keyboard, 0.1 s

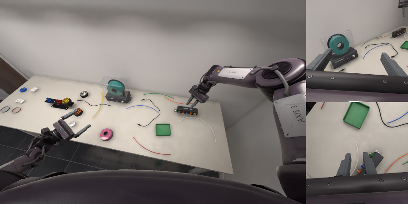R 245 619 431, -38 90 -23, -51 0 86, 26. L -411 587 313, 66 7 75, 71 29 -65, 110. Base. Camera 806, 0 80 59, 100 0 0

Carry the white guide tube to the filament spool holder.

R> f9 w1
